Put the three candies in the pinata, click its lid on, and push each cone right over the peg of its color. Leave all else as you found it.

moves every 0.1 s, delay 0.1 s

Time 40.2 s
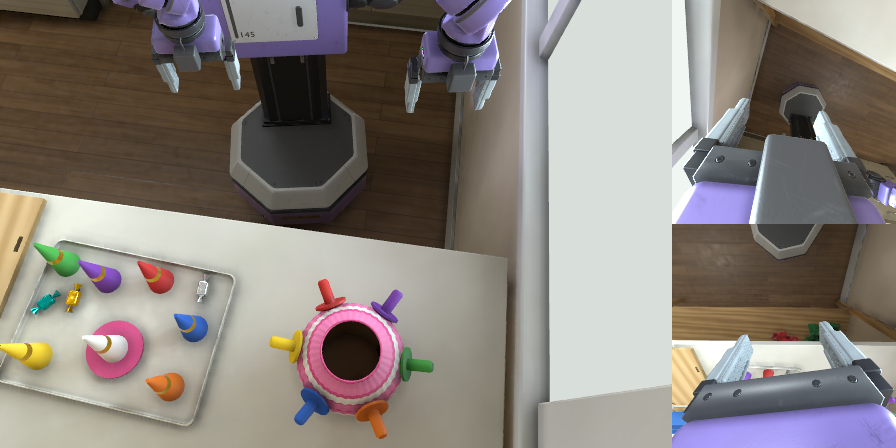C568 R446675386500600500600500504094e380645433 L543663366500600500400500496094e517640440

hold
L501501500500499500500
L505505501501496501500e506499500
L513511503504491502500e514498501
L521519505506486502500e525496502
L527526506508481502500e535496504
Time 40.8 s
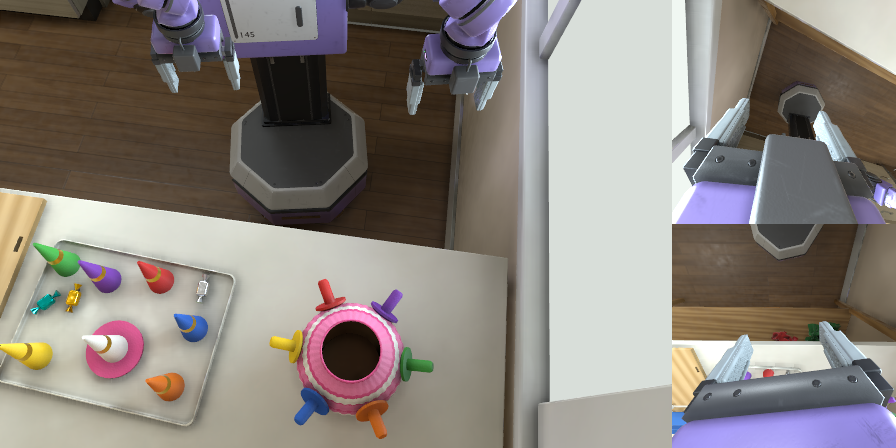C568 R446676386500600500600500504094e380645433 L544665367499600501400499491094e519640440

L529531507508478501500e543497506
L529533507508476500500e549499508
L526532505506477498500e552502510
L523527503502478497500e553505512
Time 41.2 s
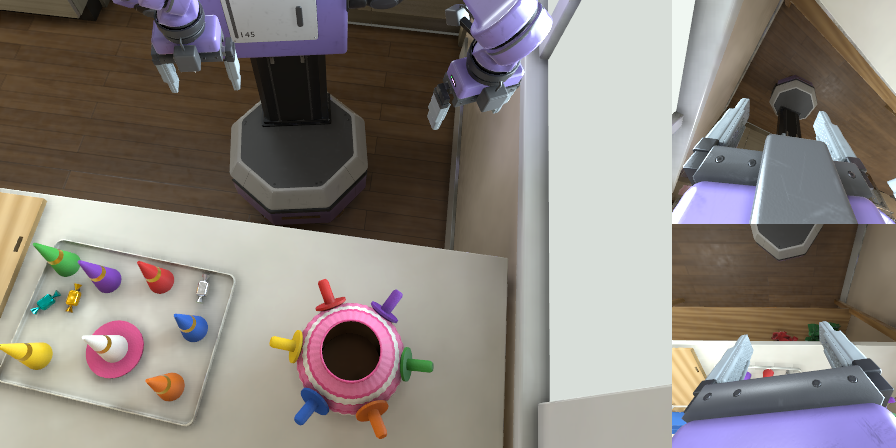C568 R446676386500600500600500504094e380645433 L554675369496599511406500466094e533639442

L519520499498480496500e552508514
L515512497494482495500e548510515
L511506495492485495500e541511514
L508501494491488496500e533510512
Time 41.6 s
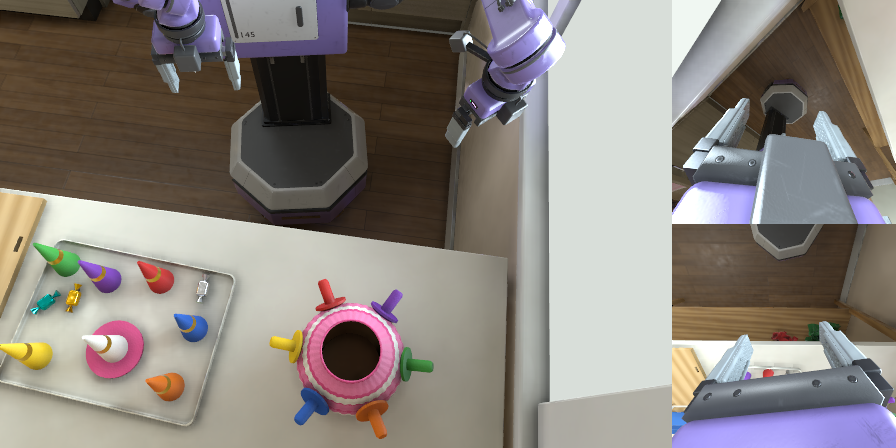C568 R446675386500600500600500504094e380645433 L561684369497599510418503443094e551641446

L506498495493491498500e524508509
L504498497495494499500e514505505
L502499498e507503503
hold
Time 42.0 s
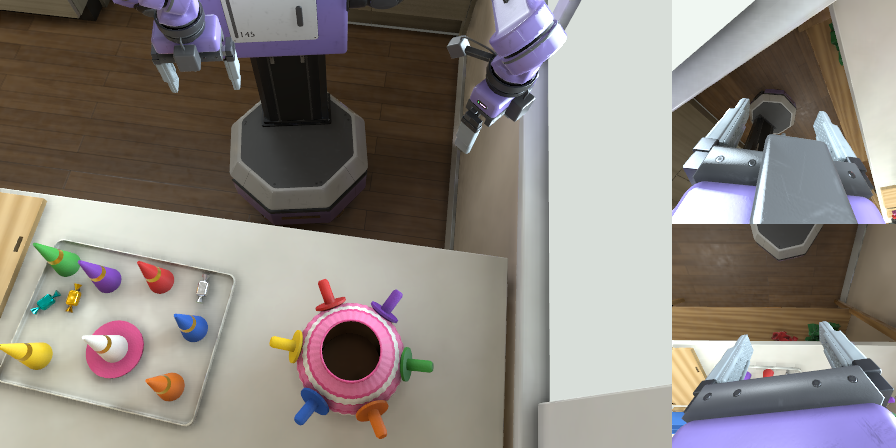C568 R446675386500600500600500504094e380645433 L563684368500600501425501434094e561644449

hold
hold
R500499500 L500499501
R500494500e500495500 L500494501e499494500
R500487500e500487500 L500486500e499486500
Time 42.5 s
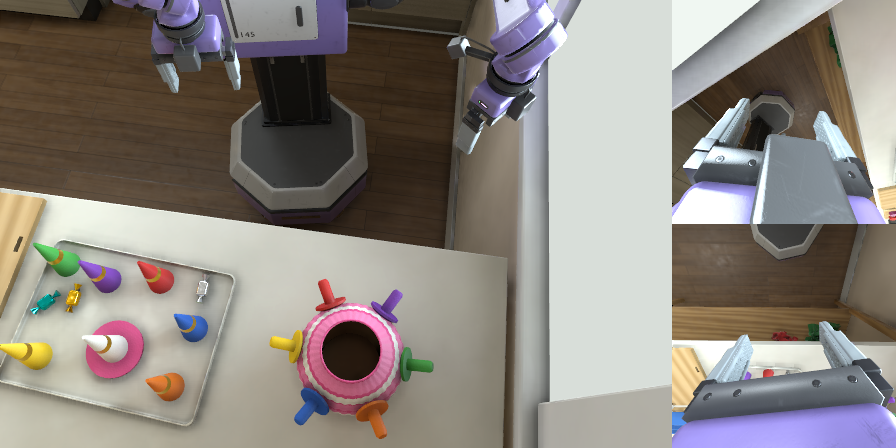C568 R446675386500600500600500504094e380645433 L564683367500600500426500433094e561645450

R500478501e500478500 L500477500e499478500
R500470501e502473501 L500471500e499474499
R500468501e502472502 L500469501e498473499
R500471500e502473501 L500471500e499474500
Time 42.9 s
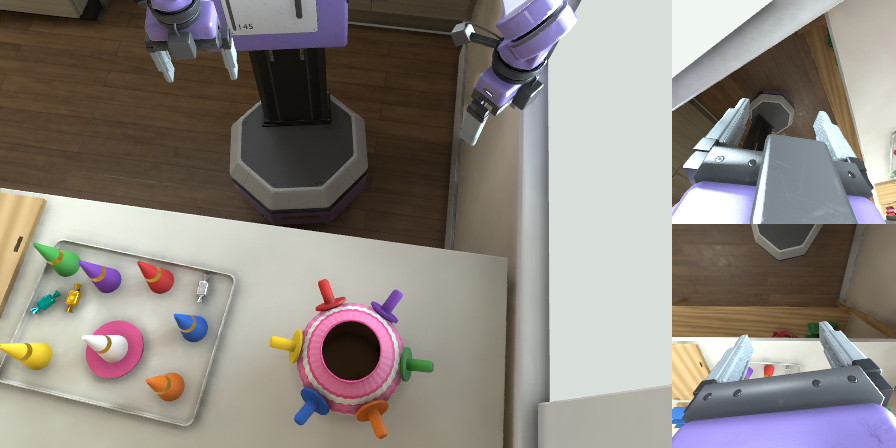C568 R446667386500600500600500504094e381639433 L564675367500600500426500433094e561638450

R500474500e500474500 L500474500e499474500
R499474499e500474500 L500474500e500474500
R499474500e500474500 L500474500e500474500
R500474500e500475500 L499474500e500474500
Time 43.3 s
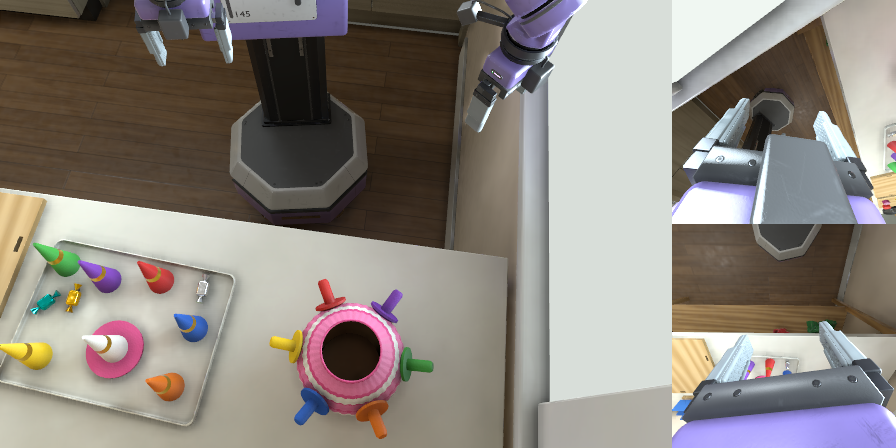C568 R446657386500600500600500504094e381629433 L564665367500600500426500433094e561629449

R500479501e498476499 L499479500e502475501
R500487500e497482498 L500487500e503481502
hold
hold
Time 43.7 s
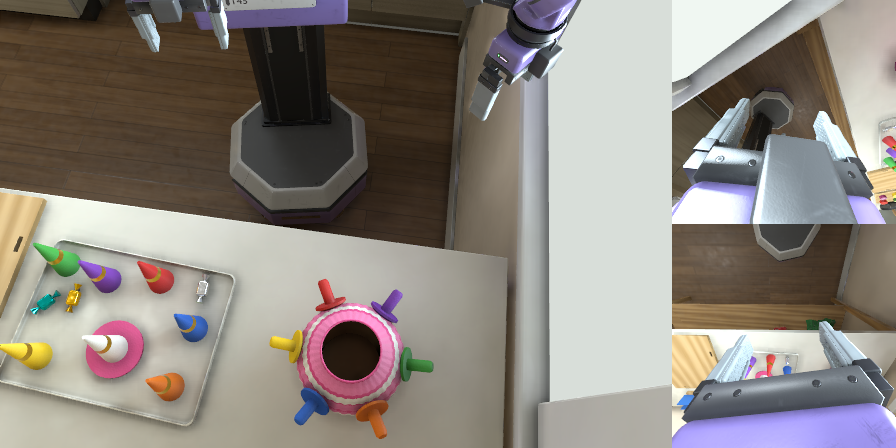C568 R446651386500600500600500504094e381621433 L564659367500600500426500433094e561620450

hold
R500499500
hold
hold
B503500499
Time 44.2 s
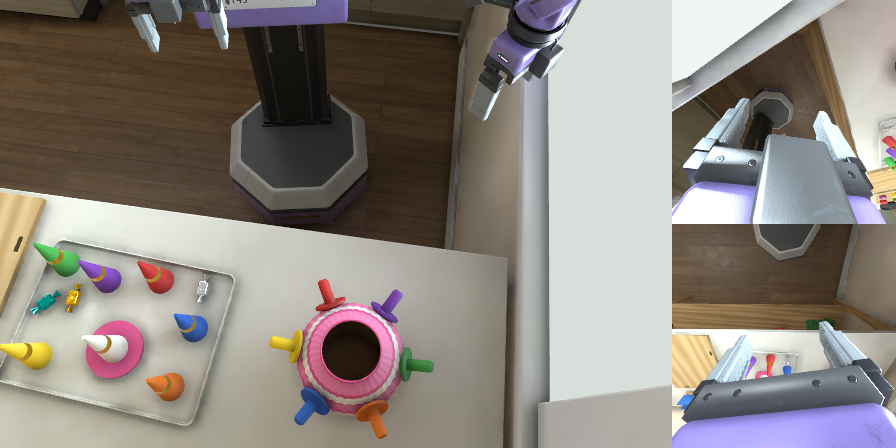C568 R446651386500600500600500504094e380620433 L564659367500600500426500433094e561620450

B512500498
B523500496
B535500494
B545500492
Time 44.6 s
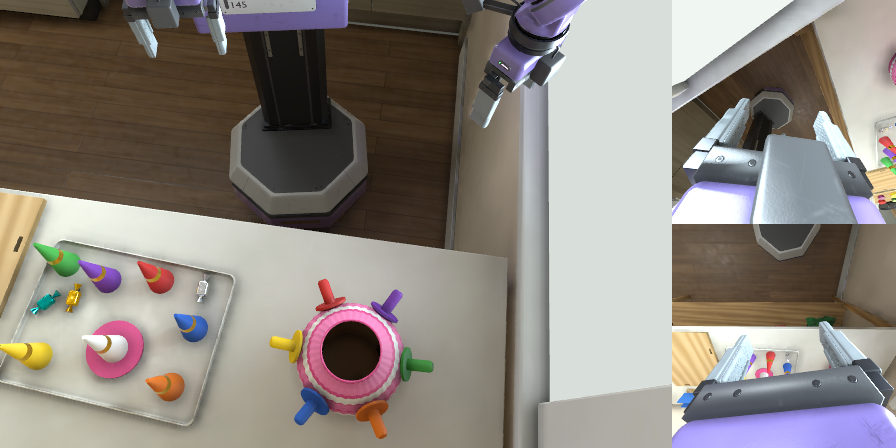C568 R445650381500600499600500503094e380620429 L563658361500600500426500433094e561620445

B554499490
B561499489
B566499489
B568499490
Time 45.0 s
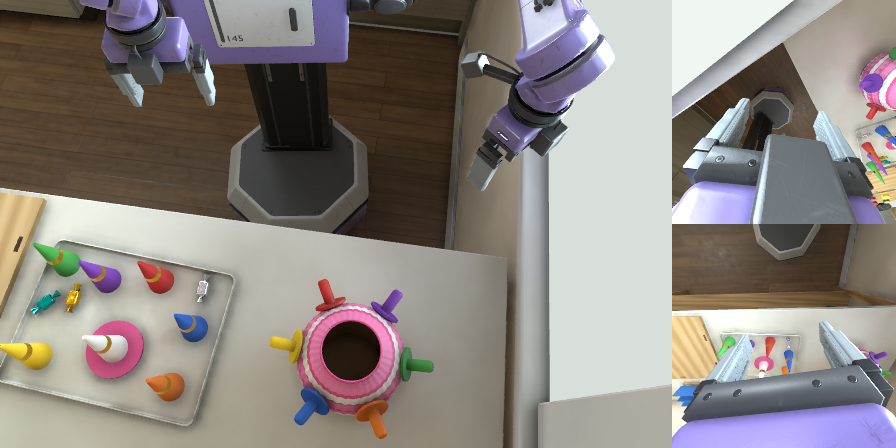C568 R443650357500600500600500500094e379620410 L560658334500600500424500435094e561620420

L500500499 B568499489
B566499490
B562500490
B556500491
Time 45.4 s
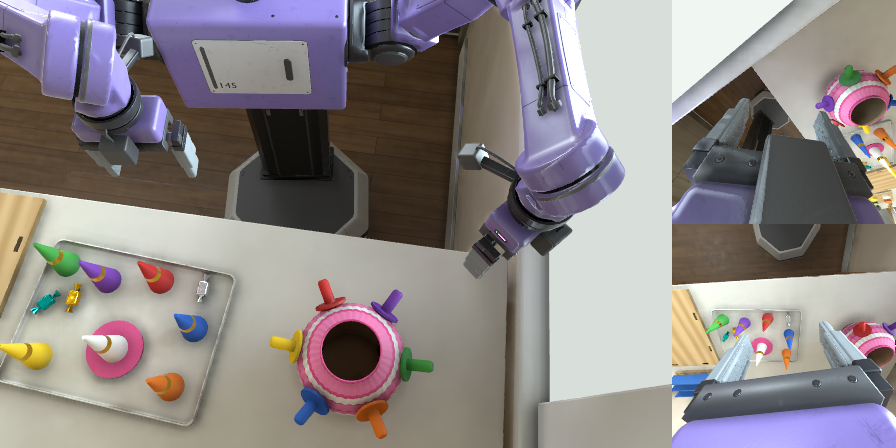C568 R439651329500600500600500497094e377620384 L555659302500600500422500438094e559620389

B548500492
B538500492
B527500495
B515500497
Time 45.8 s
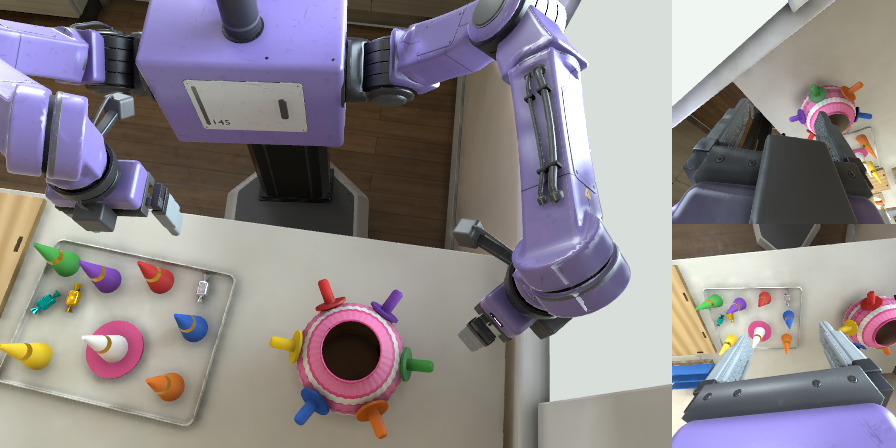C568 R436651310500600500600500495094e375620365 L552659281500600501420500440094e557620366

hold
hold
hold
hold
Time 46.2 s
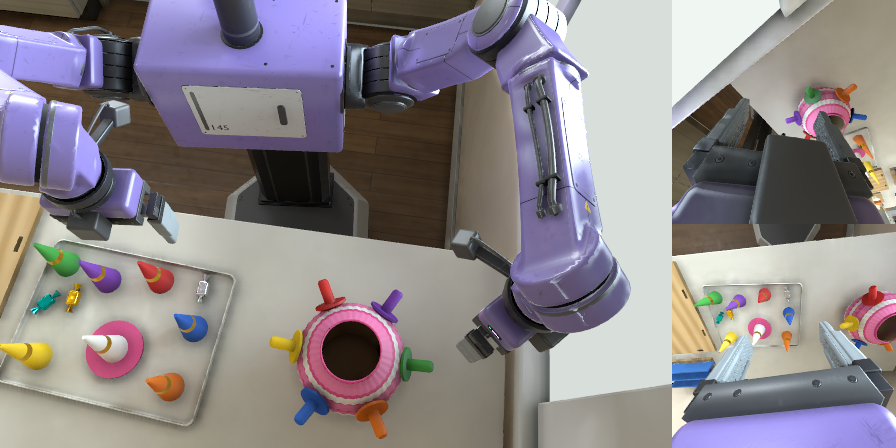C568 R436650310500600500600500495094e375620362 L551658280500600500420500440094e556620362

hold
R501516499500500500493
R502532501500501500482
R503549502
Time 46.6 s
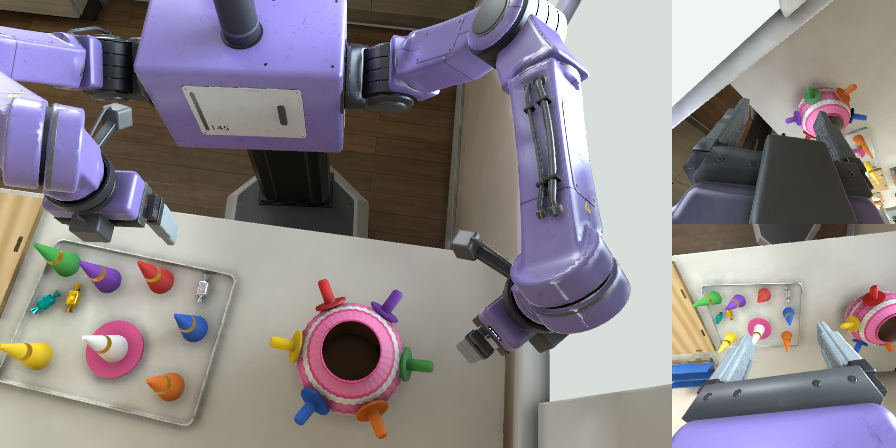C568 R436653309500600500600500495077e375621362 L551659279500600500420500440094e556620362

R502556501500502500490
R502562500500502500500
R503563500500502500490
R504563501500502499500
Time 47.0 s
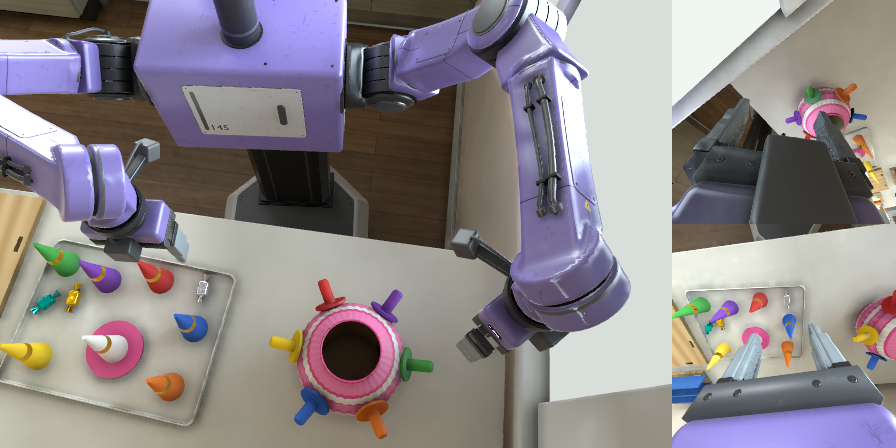C568 R437671309500600500600500493066e369627357 L551658279500600500420500440094e557620362

R504563502500502499490
R504562502
R503560501500502500494
R503552500
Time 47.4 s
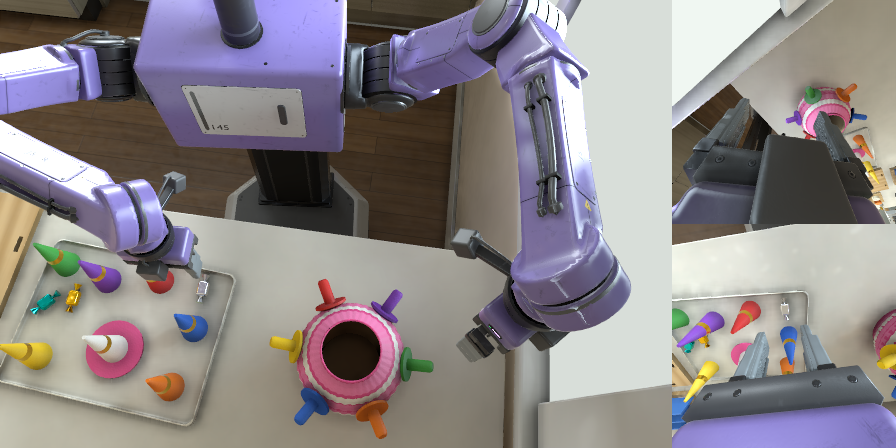C568 R438696310500600500600500490040e365635351 L551658279500600500420500440094e557620362

R502541501
R501525501
hold
hold
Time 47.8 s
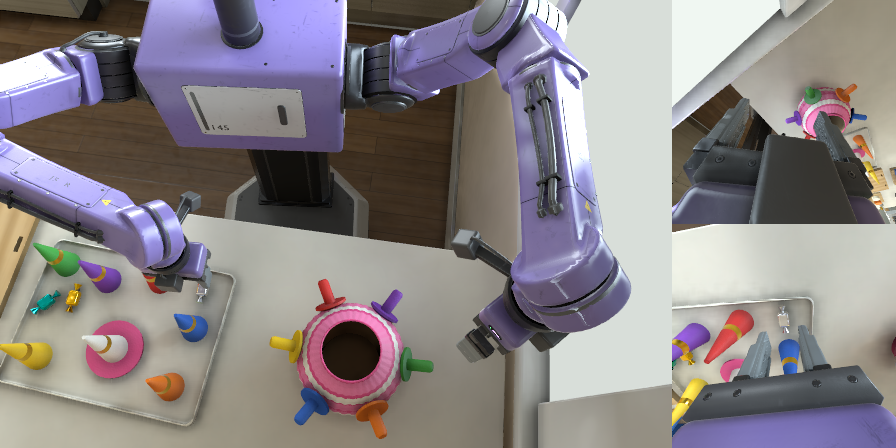C568 R439710310500600500599500489040e365641347 L551658279500600500420500440094e557620362

hold
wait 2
R500511500
R501522500500501500497
R501534501
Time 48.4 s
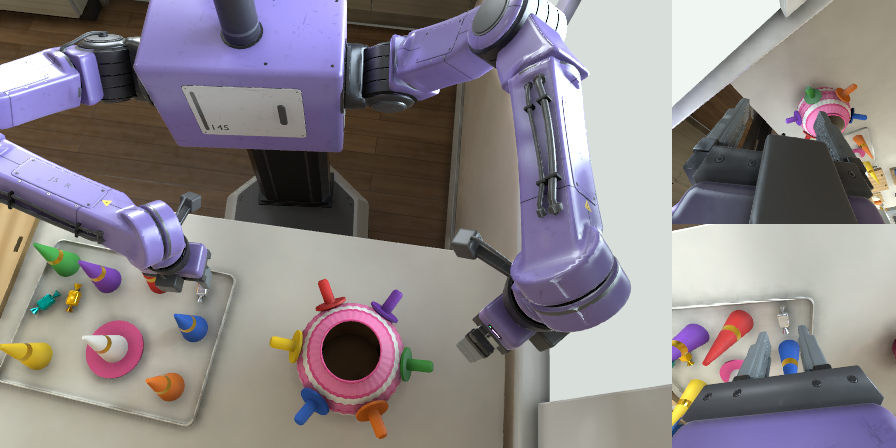C568 R439710310500600500599500489040e364641346 L551658279500600500420500440094e556620362

R500537500500500500497
R500534500
R500527500500500500497
R500516500
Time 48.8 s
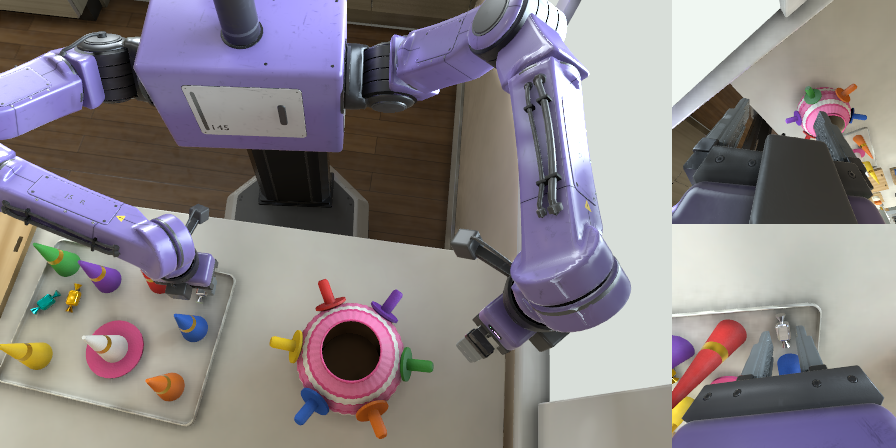C568 R439723310500600500599500489034e365646343 L551658279500600500420500440094e556620362

R500507500499500500497
hold
R500500500500500500497
hold
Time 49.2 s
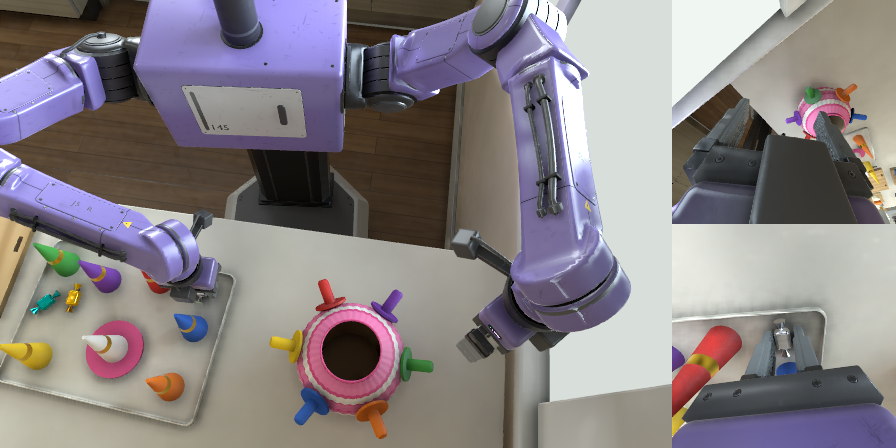C568 R439727310500600500599500488028e365648342 L551658279500600500420500440094e556620362

R500500500500500500497
hold
R500500501500500500497
hold
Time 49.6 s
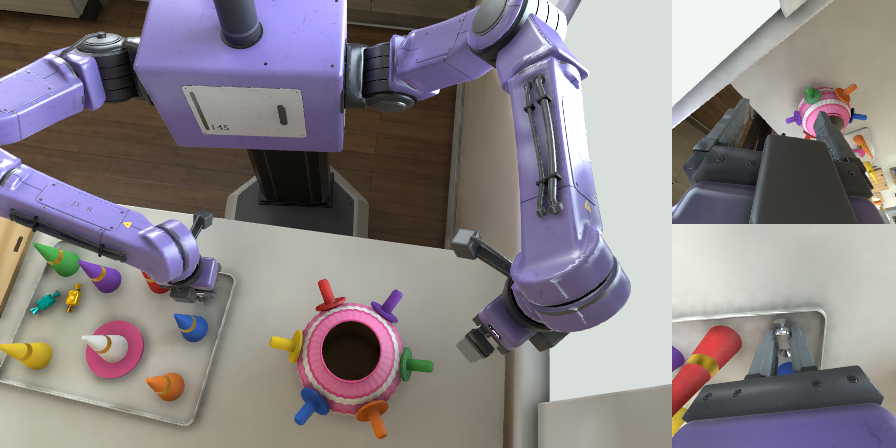C568 R439727310500600500599500488022e365648342 L551658279500600500420500440094e556620362

R500497500
R500484500500500499500
R500469499499500499500
R500453500498501499500
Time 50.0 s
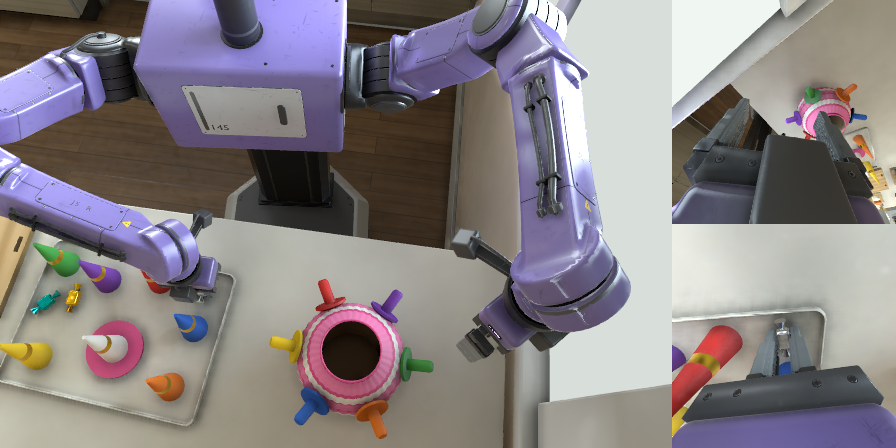C568 R439725310500600500599500488020e365647342 L551658279500600500420500440094e556620362

R500443500498501499500
R503437499498501498500
R507438497498501497500
R517442493497503496500
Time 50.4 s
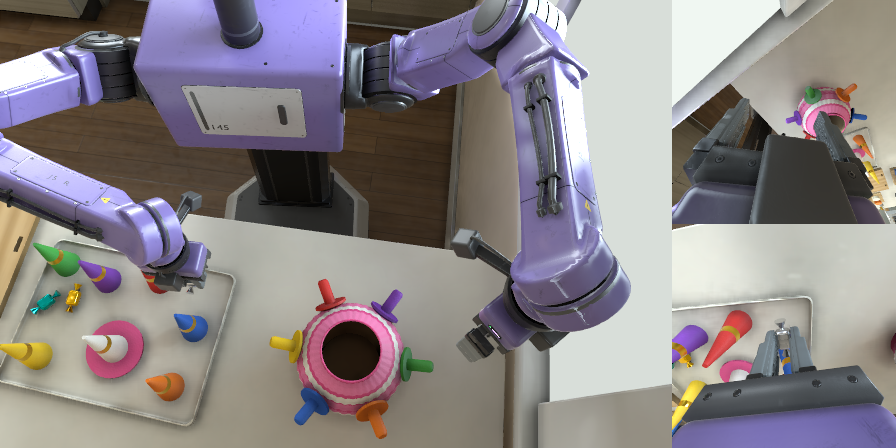C568 R439707310502600498599498487020e364640348 L551658279500600500420500440094e556620362

R528448488495504495500
R540457482494504494500
R549467478493504493500
R555475476492505492500
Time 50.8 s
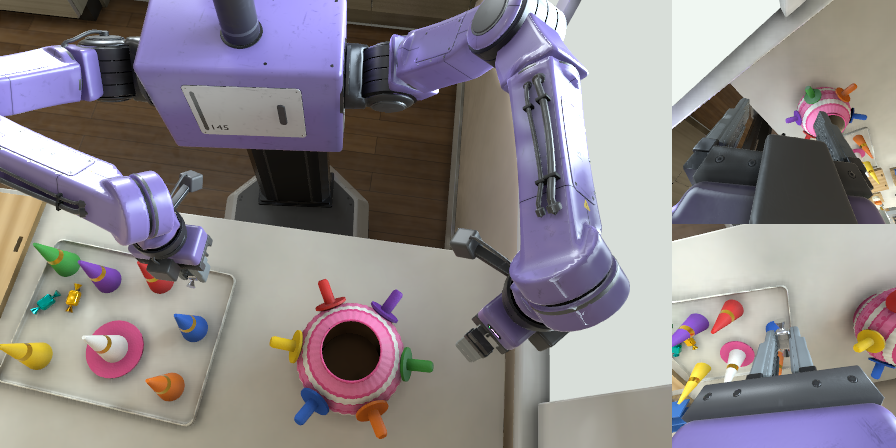C568 R448688306507599492598491484020e369634349 L551658279500600500420500440094e556620362

R557479475492505492500
R558479474492505491500
R558481474492505491500
R558484473491505491500
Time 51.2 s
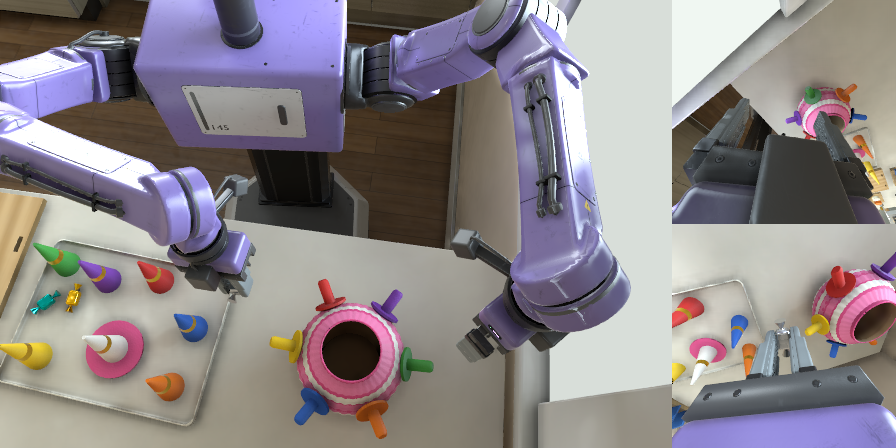C568 R467679297515597483596481479020e384632344 L551658279500600500420500440094e556620362

R559489472491505491500
R558497472491505490500
R556505472492505490500
R547510476493504492500
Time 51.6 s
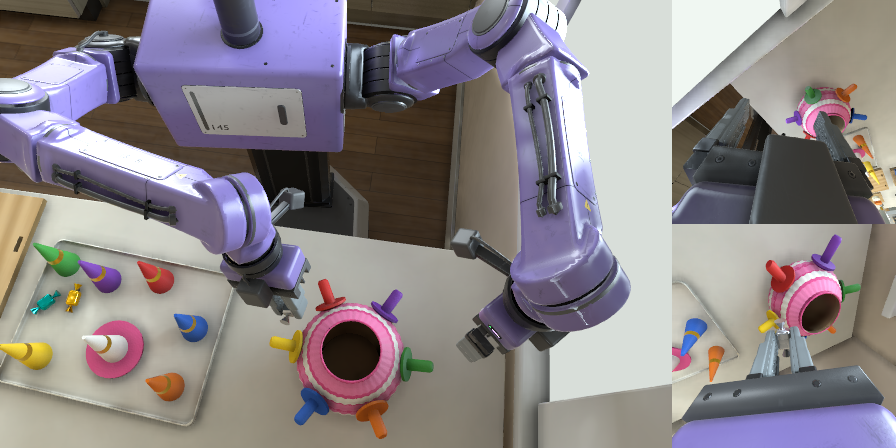C568 R488674288524593473592469476020e400633340 L551658279500600500420500440094e556620362

R537511480494503493500
R522508488
hold
hold
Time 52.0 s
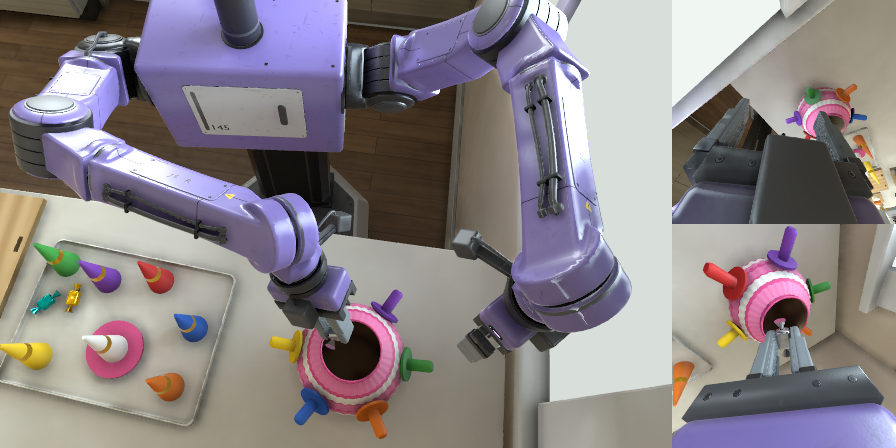C568 R502678281530589465588460474020e411638337 L552659279500600500420500440094e556620362

hold
hold
R504514495
R509527490e510511495
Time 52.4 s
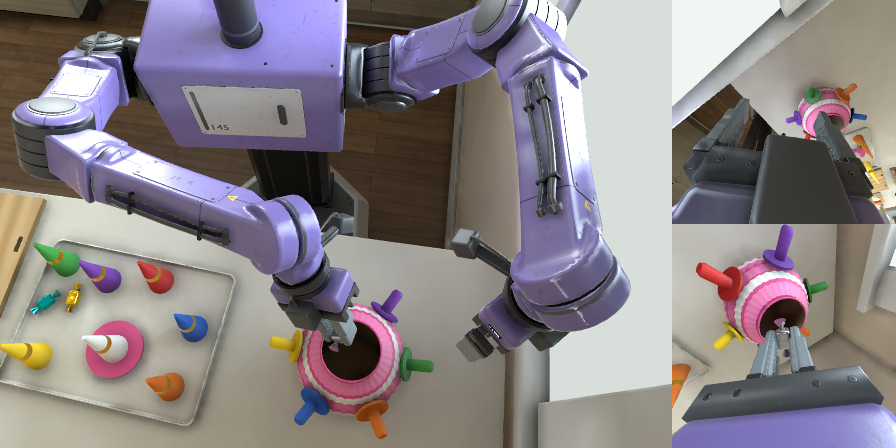C568 R503678280531588465588459475020e411638337 L551658279500600500420500440094e556620362

R514540486
R515542483
R514539484
R511533487500500500514
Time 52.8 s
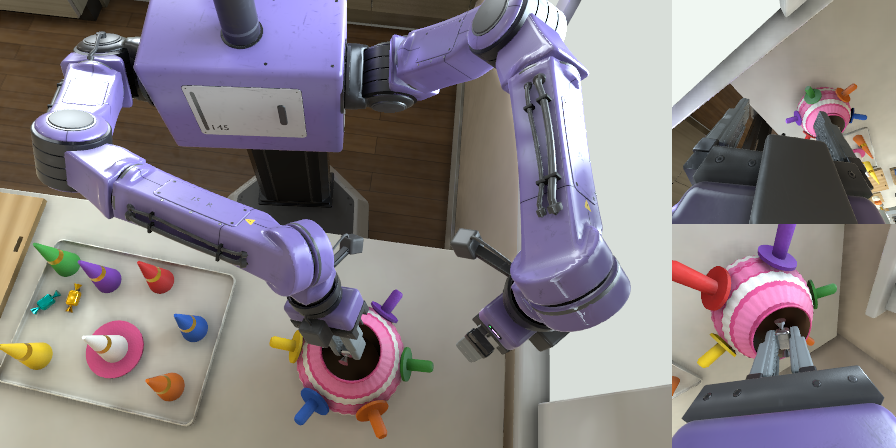C568 R507689276531588465588460475020e416644335 L551658279500600500420500440094e556620362

R507521493
hold
hold
R499497501
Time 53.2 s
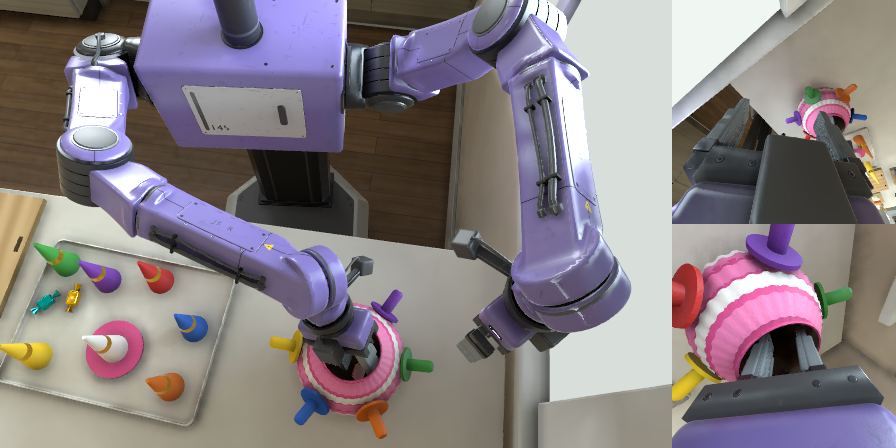C568 R510698272530589465588460475034e420649333 L552658279500600500420500440094e556620362

R495485505
R489471511
R482457518
R475453522
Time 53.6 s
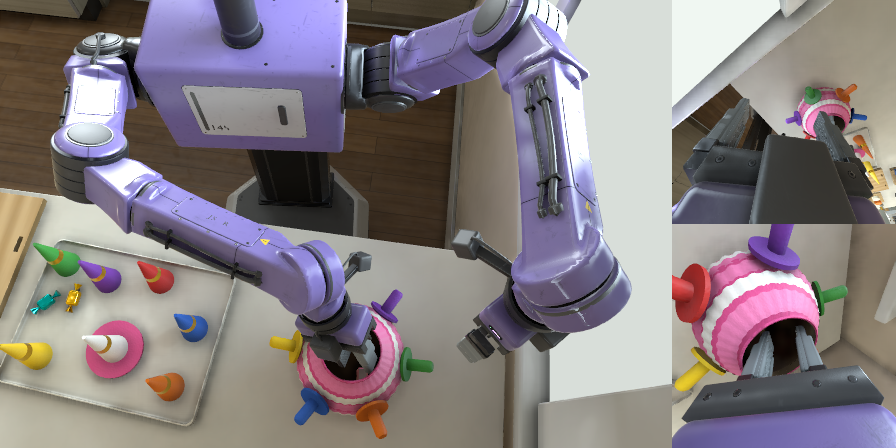C568 R508694274531588465588459475034e418647334 L552659279500600500420500440094e556620362

R462463522503501500500
R449480520506503501503
R439495517509504501500
R435502515510504502500
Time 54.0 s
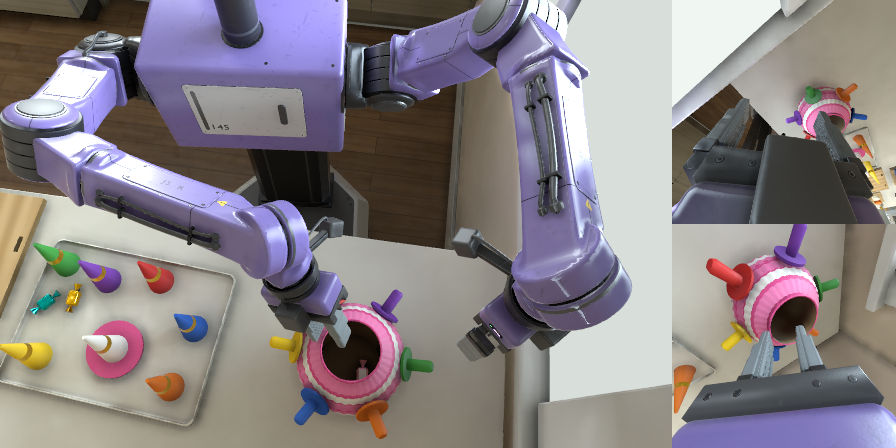C568 R497681281530589466587460473035e405638337 L552658280500600500420500440094e556620362

R434505515510503502500
R434506516510503502500
R434507516510503502500e448501516
R434507516510504502500
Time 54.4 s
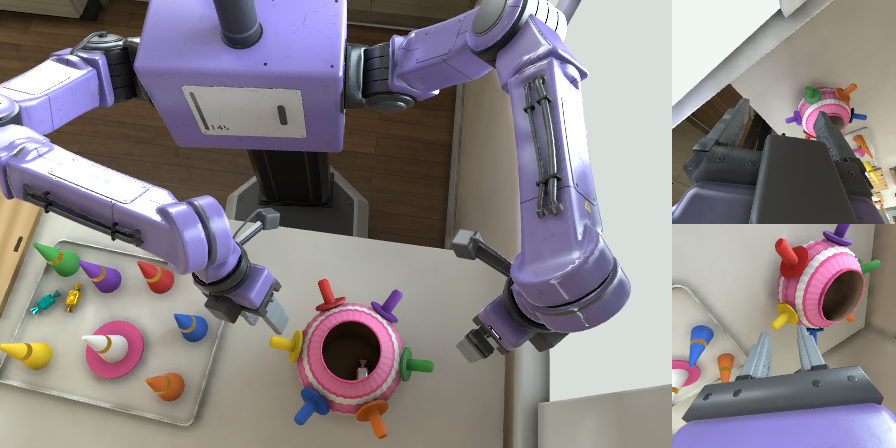C568 R474682287528593475587465465037e384637339 L551658279500600500420500440094e556620362

R434506516511504502503
R434506516511504502500
R434506516510504502500
R435506515510503502500
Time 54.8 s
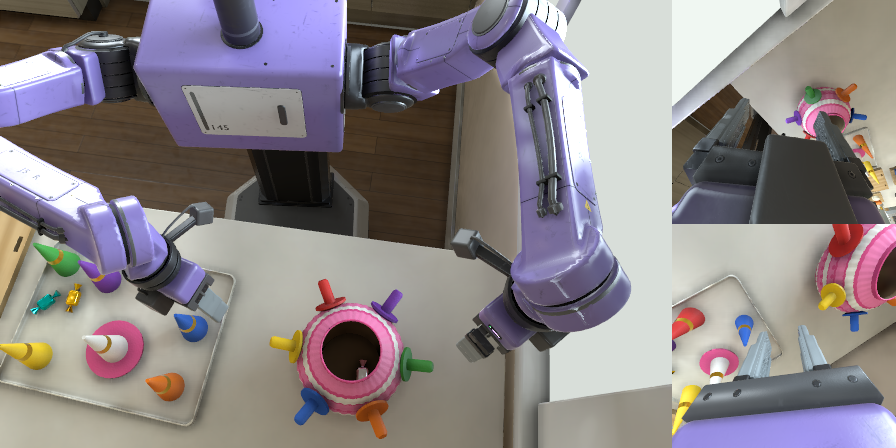C568 R451684292525596485585471457040e367639347 L551658279500600500420500440094e556620362

R435506515510503502500
R435506515510503502500
R434506516510504503503
R434505516510504503500
